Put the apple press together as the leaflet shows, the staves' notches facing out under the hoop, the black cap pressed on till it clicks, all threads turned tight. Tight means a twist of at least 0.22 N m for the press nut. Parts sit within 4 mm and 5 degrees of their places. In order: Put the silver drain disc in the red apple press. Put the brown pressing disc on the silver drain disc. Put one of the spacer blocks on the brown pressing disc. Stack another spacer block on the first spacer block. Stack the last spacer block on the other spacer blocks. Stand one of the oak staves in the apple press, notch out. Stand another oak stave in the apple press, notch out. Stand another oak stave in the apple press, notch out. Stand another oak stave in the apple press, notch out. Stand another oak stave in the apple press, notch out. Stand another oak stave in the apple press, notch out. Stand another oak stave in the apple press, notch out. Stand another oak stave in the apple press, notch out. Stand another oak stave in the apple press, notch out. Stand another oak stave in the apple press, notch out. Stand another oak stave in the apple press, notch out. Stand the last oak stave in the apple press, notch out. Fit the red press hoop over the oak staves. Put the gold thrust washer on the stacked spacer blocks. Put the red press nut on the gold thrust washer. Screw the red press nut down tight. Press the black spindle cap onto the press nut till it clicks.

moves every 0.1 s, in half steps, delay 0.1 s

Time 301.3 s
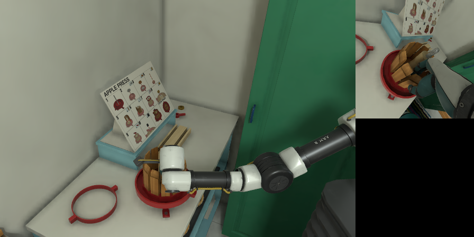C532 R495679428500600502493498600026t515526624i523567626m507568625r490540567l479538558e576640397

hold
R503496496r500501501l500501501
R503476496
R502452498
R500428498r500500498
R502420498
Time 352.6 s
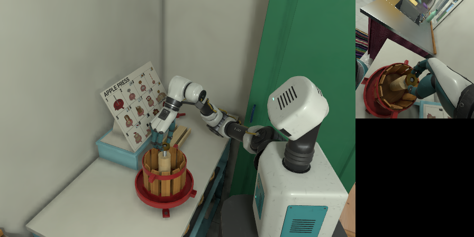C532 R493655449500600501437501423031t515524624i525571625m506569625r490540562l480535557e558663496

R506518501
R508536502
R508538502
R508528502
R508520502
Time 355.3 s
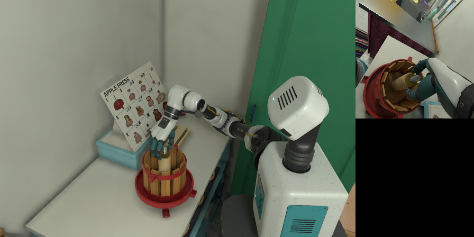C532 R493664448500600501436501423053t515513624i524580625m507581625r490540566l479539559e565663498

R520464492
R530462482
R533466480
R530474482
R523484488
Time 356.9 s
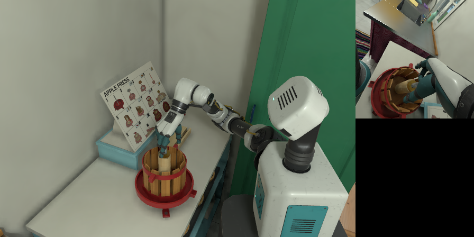C532 R499655444500600501436501423069t515491624i517604624m506545583r490540566l479539559e563658499

Rt500497499m500499492
Rm500499496
R505496505500502500500t500509501i500495501
R496488520494512499500t500516501i500488501m500500499
R482478541489526496500t500515501i500488501
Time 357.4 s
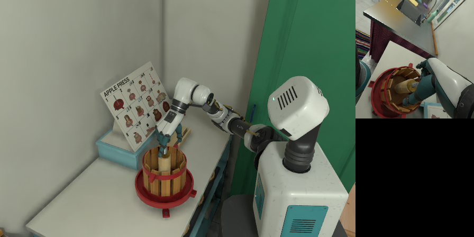C532 R498654445501600500434501425060t515496624i515599626m506544574r490540566l479539559e563658500

R466466569481544492500t500512500i500491499
R454458587476556489500t500513500i500491499
R445450601472566488500t500507500i500488500
R442448607470570488500t500506500i500489500
R446450608472570488500t500504500i500494500
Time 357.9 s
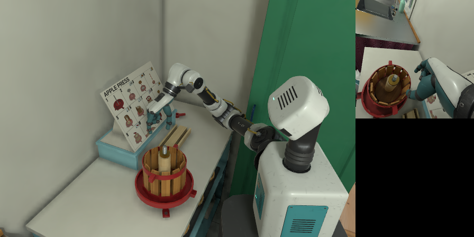C532 R484643465505597477407497464035t515512624i515581625m506544574r490540566l479539559e561654500

R452454611472572488500t500503500i500497500
R463460615474572489500t500503500
R475466624477574491500i500495500
R491474629481574494500t500499500i500499500
R503484631484574497500t500501500
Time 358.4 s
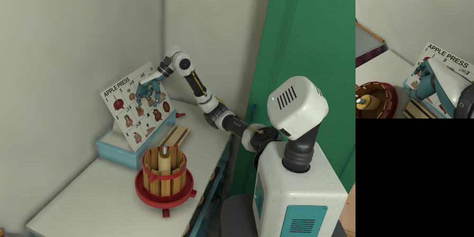C532 R473633495493589456403505526029t515516624i515576625m506544574r490540566l479539559e553651498

R517494632490570500500
R529504630494568501500t500501500
R542510629498566502500
R548516628500564502500
R553518625500560502500
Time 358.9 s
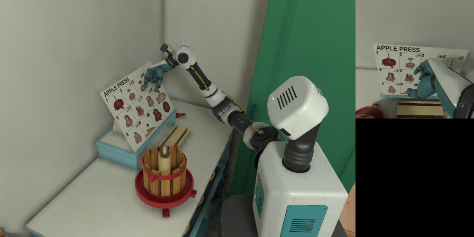C532 R476632524470586459429509570029t515517624i515577625m506544574r490540566l479539559e562647502

R551520622500560502500
R551520622501562504500
R548520620501560504500
R550520618502560502500
R546526615500560502500
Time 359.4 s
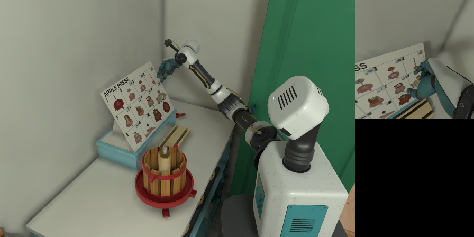C532 R485636558452585478472509596029t515517624i515577625m506544574r490540566l479539559e569645504

R546536609502560502500
R545550603502556502500
R547570591504552503500
R548588577505548503500
R550608559507542504500
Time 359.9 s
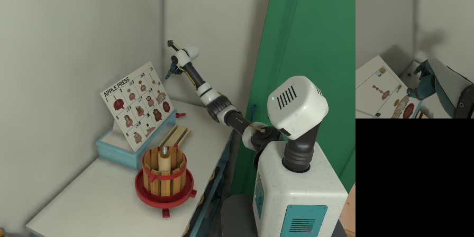C532 R495649589445584505523509597029t515517624i515577625m506544574r490540566l479539559e557647500

R548618538507532504500
R544614517508522502500
R540604504508514502500
R538598495505510503500
R539604489505508503500
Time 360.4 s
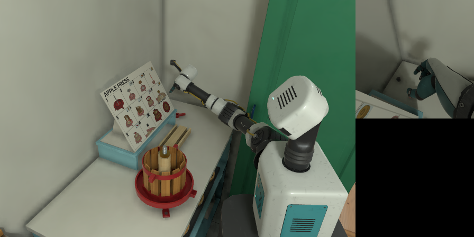C532 R502676597446582520540504592029t515517624i515577625m506544574r490540566l479539559e574655503

R541610488507508504500
R541614488507506504500
R539608489507506504500
R533586490506506501500
R527560489504504501500
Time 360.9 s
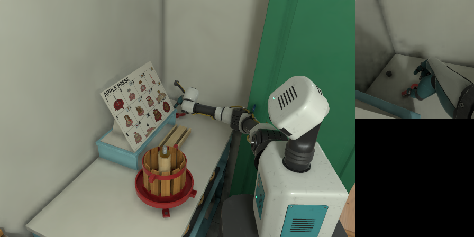C532 R507701597445580526544501590029t515516624i515577625m506544574r490540566l479539559e582660502

R518526489
hold
hold
hold
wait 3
R514492491
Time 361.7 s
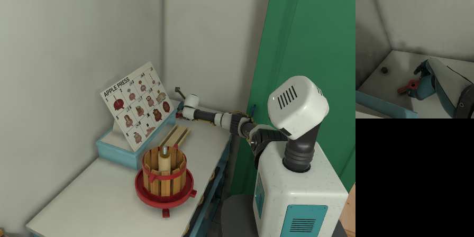C532 R508707597446579527545500589029t515517624i515577625m506544574r490540566l479539559e582666500

hold
hold
hold
R514510493
R512528492
R510538490
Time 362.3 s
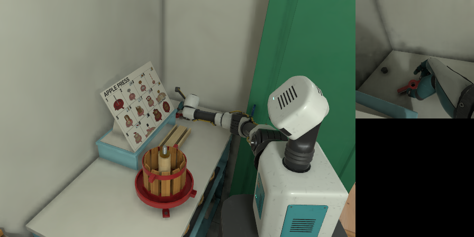C532 R509709597446580527545500589029t515517624i515577625m506544574r490540566l479539559e581668499

R510530492
R512514492
hold
hold
hold
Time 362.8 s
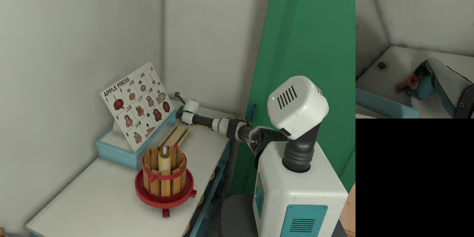C532 R508715597446579527545500589029t515517624i515577625m506544574r490540566l479539559e579671497

R512494492
Rt500505500i500495500
R512496492
Rt500505500i500495500
Rt500504500i500495500
Rt500504500i500495500
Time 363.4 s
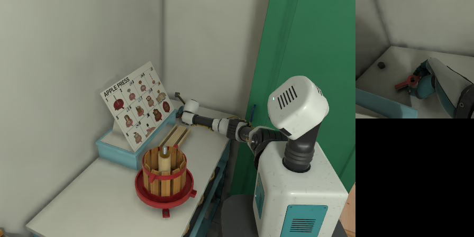C532 R508715597446579527545500589021t515522624i515572625m506544574r490540566l479539559e579671497

Rt500504500i500495500
Rt500504500i499500500
Rt500504499i500495499
Rt501512497i502487497m500500497r500500498l500500498
Rt502519495i503479494r500500497
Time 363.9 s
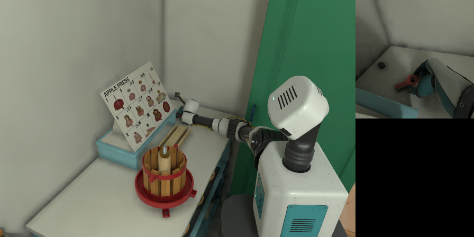C532 R508715597446579527545500589017t515525624i515569625m506544574r490540566l479539559e579671497

Rt502520494i503479493m500500497l501500497
Rt502521494i503478493m500500497r500500497
Rm500500497r500500497l501501498
Rt502521494l502498500
hold
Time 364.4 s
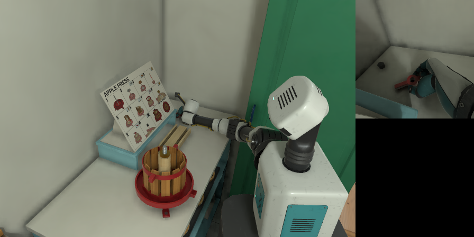C532 R508715597446579527545500589015t515525624i516567625m506544568r491540561l480538556e579671497

Ri502480494
Rl501498501
Rl501499501
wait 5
R514472493
R514448493
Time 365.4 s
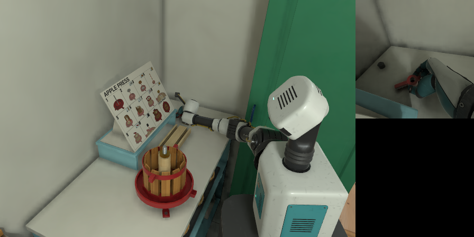C532 R508715596446579527545500589015t515526624i516567625m506544568r491540561l481536557e579670497

R520420494499502496500
R526406493492502488500
R530392492487502483500
R531388490483500480500
R529394487485498481500
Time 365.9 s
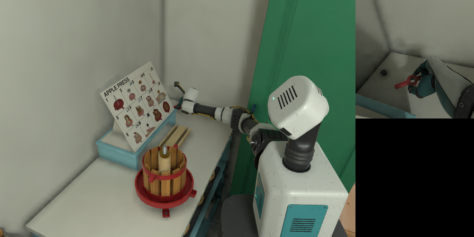C532 R510695597453585523546501589015t515525624i516567625m506544568r491540561l481536557e581656503

R526408483485496483500
R522418480487494485500
R515420474488488487500
R502410458486472489500
R492406439483456493500
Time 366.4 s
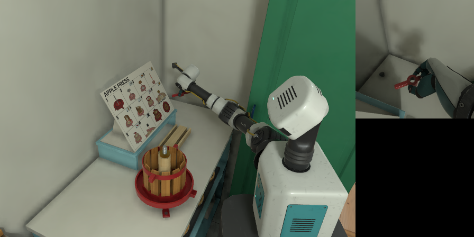C532 R513673595465593509540506591015t515525624i516567625m506544568r491540561l481536557e567652502

R477418422482440500500
R466446414482432507500
R461464411484426511500
R457472408483424515500
R456478406484426517500
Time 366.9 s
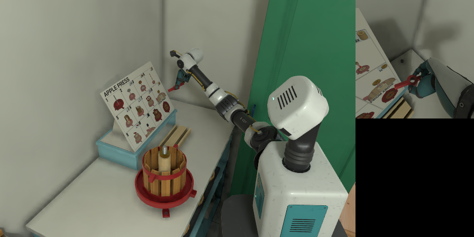C532 R503657576468592476487521597015t515525624i516567625m506544568r491540561l481536557e567645503

R454484401484426517500
R459492398486426518500
R464500395486426518500
R471510390488426518500
R474518383490426520500
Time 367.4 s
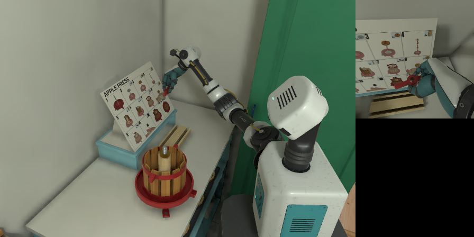C532 R492653555480584450434526571015t515526624i516567625m506544568r491540561l481536557e564644503

R481528378494428521500
R486534375494428521500
R490540374494428521500
R490544374493430523500
R492544378496434522500
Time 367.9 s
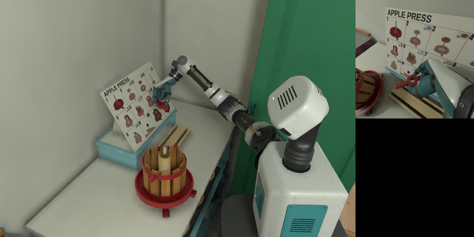C532 R486660523506579440401514508015t515526624i516567625m506544568r491540561l481536557e569649503

R495540391496442520500
R498530416497456516500
R501520441496470509500
R504510468497486505500
R507504487
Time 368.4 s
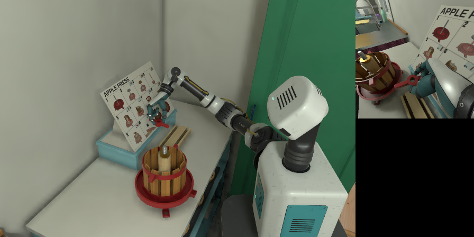C532 R484667502521579443406501467015t515525624i516567625m506544568r491540561l481536557e565655501

hold
hold
hold
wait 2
R509504496
hold
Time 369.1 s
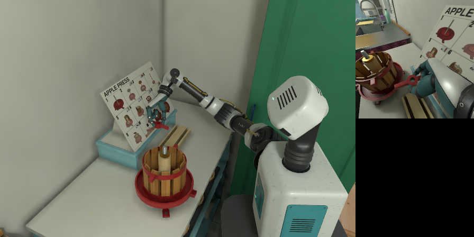C532 R484667502520579442406500467015t515525624i516567625m506544568r491540561l481536557e566655501

hold
hold
R509498498
R509490498e458510484
R509478496e459498482
R509462496e459482480
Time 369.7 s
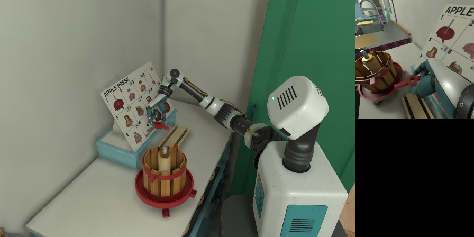C532 R484667502520579442406500467015t515525624i516567625m506544568r491540561l481536557e566655501

R511452496e457472479
R511444496e455468479
R509446498e453468479
R507450497e455468479
R507456495e457468479
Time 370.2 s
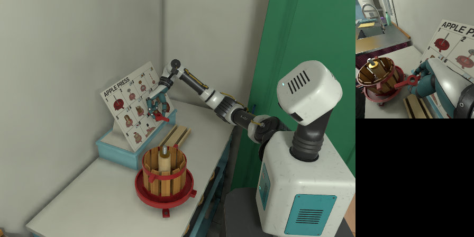C532 R484655502520579442406500467015t515525624i516567625m506544568r491540561l481536557e564645500

R509456496e459466480
R509456498e459466480
R509460498e459466480
R507456495e459464480
R509456496e459462480
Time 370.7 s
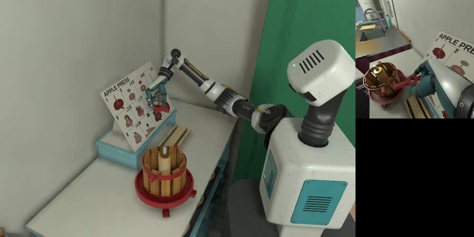C532 R484643502520579442406500467015t515525624i516567625m506544568r491540561l481536557e563633498

R509454496e459462480
R509458496e459464480
R509460496e459464480
R509460498e459464480
R509462498e459464480
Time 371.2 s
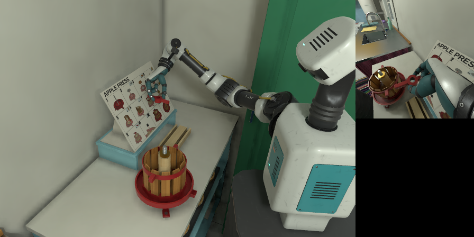C532 R484632502521579442406500467015t515525624i516567625m506544568r491540561l481536557e563622498

R507470495e461468480
R507484495e463482482
hold
hold
hold
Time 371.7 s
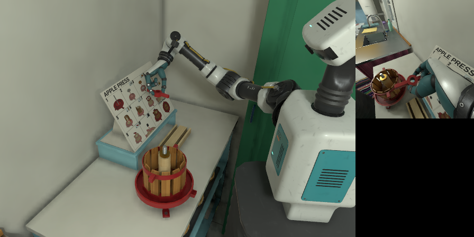C532 R484628501521579442406500467015t515525624i516567625m506544568r491540561l481536557e563617497

hold
hold
B499501500
B492503500
B480508501
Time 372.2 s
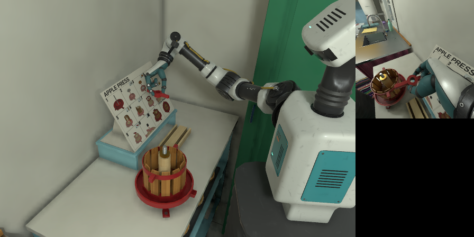C532 R484628501521579442406500467015t515525624i516567625m506544568r491540561l481536557e564617497

B465514503
B452519505
R511486465 B444522504
B441524501
B442524501
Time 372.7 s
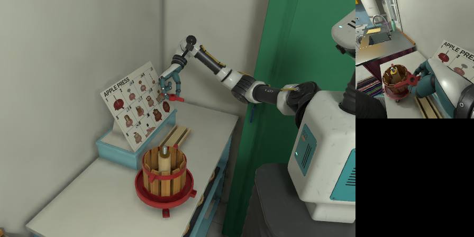C532 R505628491522578441406501467015t515525624i516567625m506544568r491540561l481536557e585618485

R496498501505500503500 B446522501
B452519501
R494512519 B459517499
R496512522 B473511500
R493512517 B488504501
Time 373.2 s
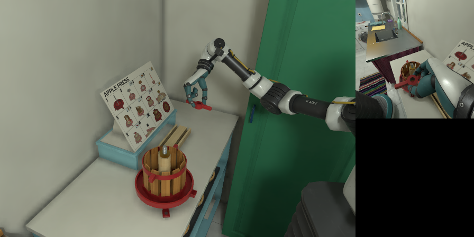C532 R527626476520580444406500466015t515525624i516567625m506544568r491540561l481536557e600618473

R486512509498500498500
R487504502
hold
hold
hold
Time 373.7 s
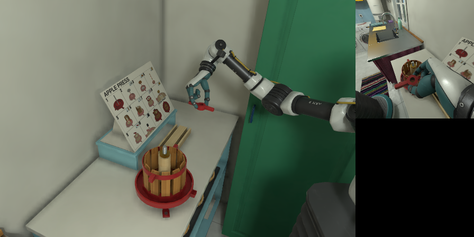C532 R527627477521579443406500466015t515525624i516567625m506544568r491540561l481536557e601618471

hold
hold
hold
hold
R501500496
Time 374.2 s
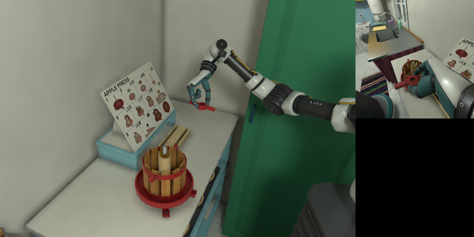C532 R528627477521579443406500466015t515525624i516567625m506544568r491540561l481536557e601618471

R494504491500502500500
R480514480500504500500
R458526463500508500500
R436538444500514500500
R419546433500518500500
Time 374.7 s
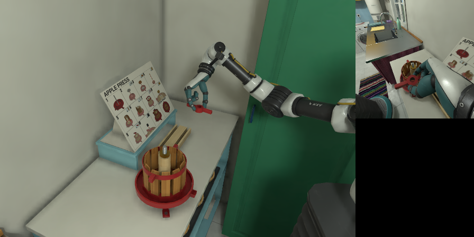C532 R522630473519579442405500469015t515525624i516567625m506544568r491540561l481536557e598622468

R411550423500518500500
R411552423502518500500
R413550426502518500500
R421546433502518500500
R437538447500514502500
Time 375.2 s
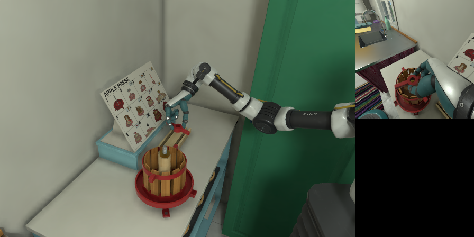C532 R500643454510579440401501484015t515525624i516567625m506544568r491540561l481536557e586633453

R460530466500510502500
R481526482
R495520493
R503512496502502500500
hold
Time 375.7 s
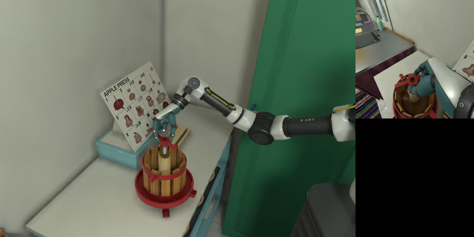C532 R493650448506579439400500490015t515525624i516567625m506544568r491540561l481536557e584636448

hold
hold
hold
R502502498
R502506500500500502500
R502510500
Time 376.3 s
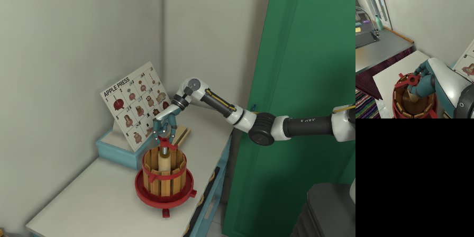C532 R493650448505580440400500491015t515525624i516567625m506544568r491540561l481536557e584636448

R502510500500500502500
R502510498500500502500
R502510498
R502510498
R502510498
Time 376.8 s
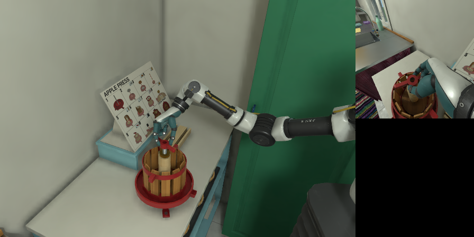C532 R493653449504579439400499491015t515525624i516567625m506544568r491540561l481536557e585637449

R501510496
R501510496
R501510496
R503512496
R502512498
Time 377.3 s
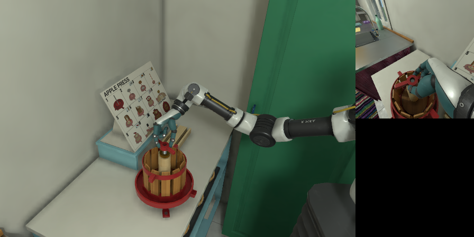C532 R493656449504579439400499491015t515525624i516567625m506544568r491540561l481536557e585638448

R500510498
R500508498
hold
R501504496
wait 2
R501502496500508500500
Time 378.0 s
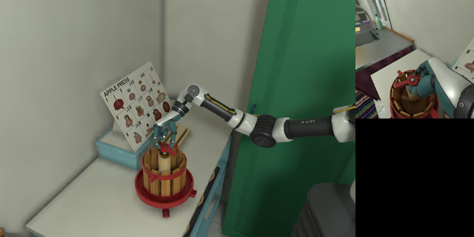C532 R493657449504579439400499491015t516525624i516567625m506544568r491540561l481536557e585638448

R503502496500518500500
R505502497502528500500
R505502497502536500500
R505502497500540500500
R505502497500542500500
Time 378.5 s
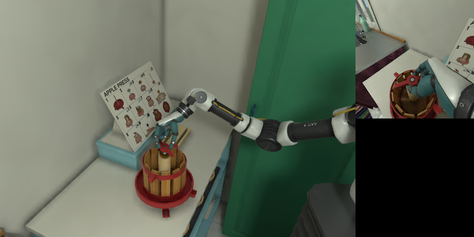C532 R493657449492580440401499511015t516525624i516567625m506544568r491540561l481536557e592644449

R505502495500540500500
R505502495500540502500
R505502495500540502500
R505502495500538500500
R503502495500532500500
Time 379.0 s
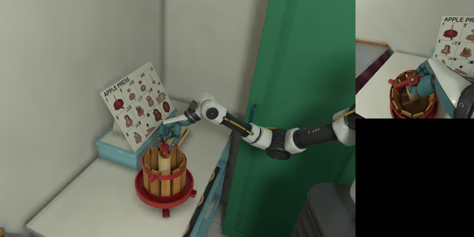C532 R494657449470579447412499547015t515526624i516567625m506544568r491540561l481536557e602653445

R503502495500524500500
R501502496500514500500
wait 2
Rt502516496i502485496l500500501
Rt500505499i500495499l500500501
Rt500499500i500501500l501500500
Rt500497500i500503500l501500500
Rt500495500i500505500
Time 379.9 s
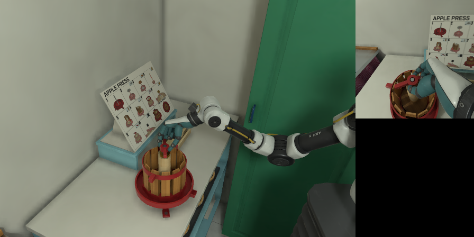C532 R494657449464579451418499557018t515524624i516569626m506544568r491540561l480536557e602656442

Rt500483500i500517500m500500503r500500502l499501501
Rt500477500i499526500m500500504r500500503l499502502
Rt500469499i500528499m500500505r499501503
Rt500479498r500500502
Ri500509498r500500503l500501501
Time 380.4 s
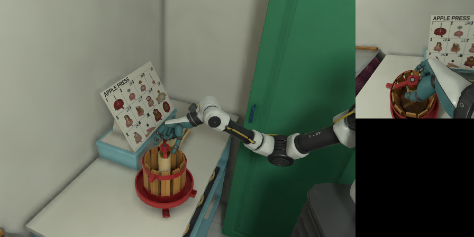C532 R494657449464579451418499557054t515500625i515596626m506543572r490540563l479538559e602656442

Rt500496500i500504499m500500501r500500503
R499502496507500495500t500498500r499500503
R497500493517500487500r499501502
R496498491531500478500
R494496489545500468500r500501500
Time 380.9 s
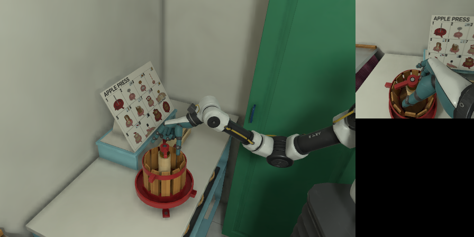C532 R494657449467583455418499557072t515487623i516605624m506543574r490540567l479539560e600656440

R493498486551500461500r500500499
R493498484551500459500
R494498487545500466500
R498498489534500474500
R501500494522500484500
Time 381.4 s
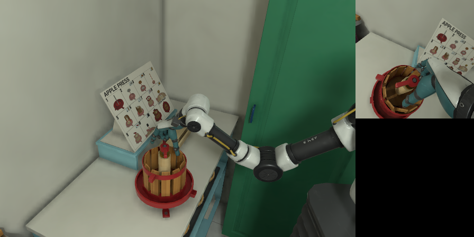C532 R493657447493599491418500557072t515488623i516606624m506543574r490540567l479539560e581653419

hold
hold
hold
R502500498
R515500505
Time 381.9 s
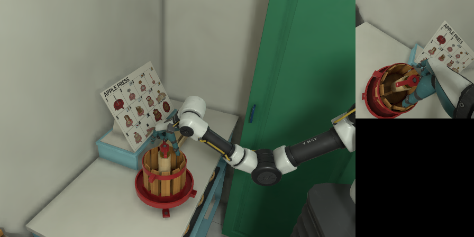C532 R493657447500600500418500557072t515488623i516606624m506543574r490540567l479539560e578651414

R534502513
R554502517
R567502513
R574500496
R576502476i499499500
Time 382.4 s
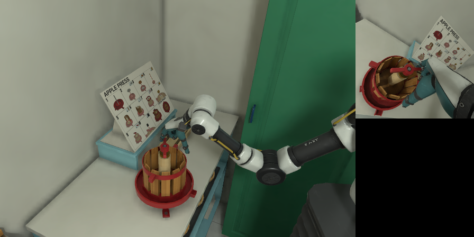C532 R506657451500600500418500557073t515488623i516607623m506543574r490540567l479539560e587657420

R567502452
R548502434
R519502422i499498501
R494504419
R465504428
